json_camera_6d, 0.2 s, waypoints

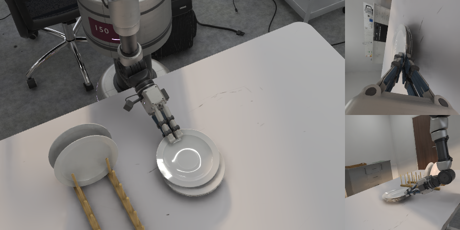R 2 62 1400, 50 86 -12, -21 26 94, 6. Camera 1227, -2 -58 -81
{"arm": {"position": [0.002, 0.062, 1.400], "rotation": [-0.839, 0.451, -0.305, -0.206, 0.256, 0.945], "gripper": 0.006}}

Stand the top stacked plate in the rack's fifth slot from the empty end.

{"arm": {"position": [0.000, 0.052, 1.388], "rotation": [-0.839, 0.451, -0.305, -0.205, 0.258, 0.944], "gripper": 0.000}}
